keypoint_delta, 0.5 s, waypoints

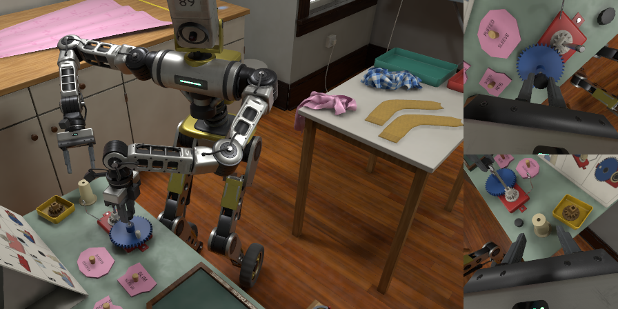R -488 830 1063, 19 73 -65, -96 0 -29, 62. L -296 834 855, 0 100 0, 33 0 94, 27. Base. Camera 931, 0 59 81, 100 0 0

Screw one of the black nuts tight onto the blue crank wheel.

R500500500 L500510500497501491503501509 B500500500
